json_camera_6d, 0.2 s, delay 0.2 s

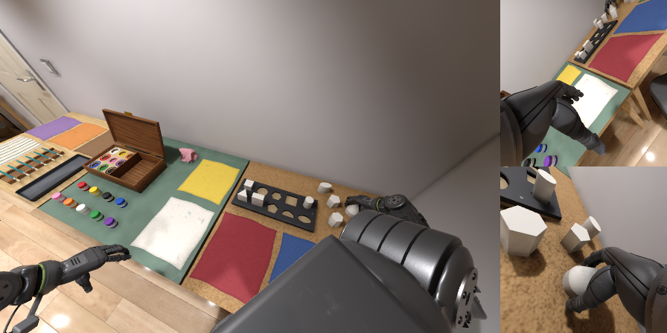R 475 202 767, 0 69 73, -39 -67 63, 60, tips 13 2 105, 20 75 105, 5 76 105, -9 34 55, -18 33 50. L -389 290 460, 0 69 72, -60 58 -55, 81, tips 13 10 103, 18 -89 104, 3 -90 105, -11 -90 102, -24 -88 86. Base. Camera 1495, 0 -69 -72
{"right": {"position": [0.475, 0.202, 0.767], "rotation": [-0.921, 0.283, -0.267, -0.389, -0.668, 0.634], "gripper": 0.060, "thumb": [0.013, 0.002, 0.105], "index": [0.020, 0.075, 0.105], "middle": [0.005, 0.076, 0.105], "ring": [-0.009, 0.034, 0.055], "little": [-0.018, 0.033, 0.050]}, "left": {"position": [-0.389, 0.290, 0.460], "rotation": [0.801, 0.434, -0.412, -0.598, 0.578, -0.555], "gripper": 0.081, "thumb": [0.013, 0.010, 0.103], "index": [0.018, -0.089, 0.104], "middle": [0.003, -0.090, 0.105], "ring": [-0.011, -0.090, 0.102], "little": [-0.024, -0.088, 0.086]}, "base": [0.000, 0.000, 0.000]}

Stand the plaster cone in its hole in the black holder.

{"right": {"position": [0.475, 0.202, 0.766], "rotation": [-0.921, 0.283, -0.267, -0.389, -0.668, 0.634], "gripper": 0.047, "thumb": [0.013, 0.008, 0.105], "index": [0.020, 0.067, 0.105], "middle": [0.005, 0.068, 0.105], "ring": [-0.009, 0.034, 0.055], "little": [-0.018, 0.033, 0.050]}, "left": {"position": [-0.389, 0.290, 0.460], "rotation": [0.801, 0.434, -0.412, -0.598, 0.578, -0.555], "gripper": 0.081, "thumb": [0.013, 0.010, 0.103], "index": [0.018, -0.089, 0.104], "middle": [0.003, -0.089, 0.105], "ring": [-0.011, -0.090, 0.102], "little": [-0.024, -0.088, 0.086]}, "base": [0.000, 0.000, 0.000]}
